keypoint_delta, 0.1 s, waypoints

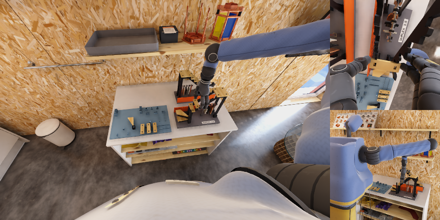R 246 642 580, 0 100 -2, 27 -2 -96, 82, tips 0 -49 177, 15 58 178, -15 53 179. Head -9 52. Camera 837, 0 79 62, 100 0 0

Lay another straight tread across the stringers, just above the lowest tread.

R502502501503500484496500512t500515498i500500500m500481499 E505498
